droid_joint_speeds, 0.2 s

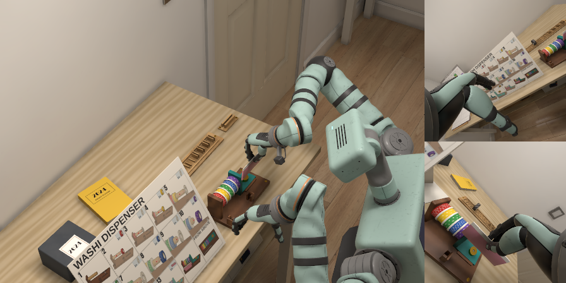R joints 133 60 -73 123 123 -131 151, 527 -85 148, 15 -4 -99, 96 -24 16, 0, tips 13 32 104, 20 43 105, 6 43 106. L joints 166 102 -77 114 165 -141 104, 404 300 317, 0 0 -100, -100 0 0, 81, tips 13 10 103, 18 -89 104, 3 -90 105. Torso joints 60. Base. Camera 183 1222 1533, 24 -67 -70, -95 -32 -1

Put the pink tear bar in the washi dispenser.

[0.27, -0.69, -0.23, -0.26, 0.15, -0.09, 0.53, 1.00, 0.000, 0.000, 0.000, 0.000, 0.000, 0.000, 0.000, 0.000, 0.000, -0.01, 0.00, 0.00, 0.00, -0.02, 0.02, -0.01, 0.00, 0.000, 0.000, 0.000, 0.000, 0.000, 0.000, 0.000, 0.000, 0.000, 0.001, 0.000, 0.000, 0.00]
